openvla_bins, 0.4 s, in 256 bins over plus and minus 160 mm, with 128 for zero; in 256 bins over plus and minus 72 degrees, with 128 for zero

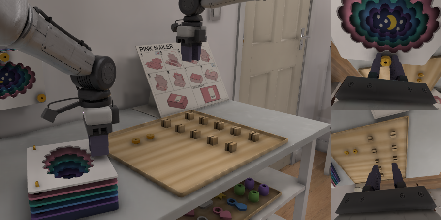R 87 -179 1108, -1 96 29, 74 -19 65, 30. L -152 85 744, 0 95 30, -32 -28 90, 24. Base. Camera 400, 0 -96 -29

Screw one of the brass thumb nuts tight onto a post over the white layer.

128 128 128 128 128 128 81 128 128 128 128 157 137 0 128 128 128
